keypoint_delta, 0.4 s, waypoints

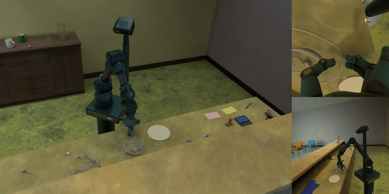R -48 1347 1447, 0 100 0, 6 0 100, 24, tips 0 -22 128, 35 102 129, 12 20 130, -12 21 130, -35 103 129. Camera 1399, 3 57 82, 100 -5 0

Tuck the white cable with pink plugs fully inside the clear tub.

R506533505484500499514500501t500500500i500500500m500500500r500500500l500500500
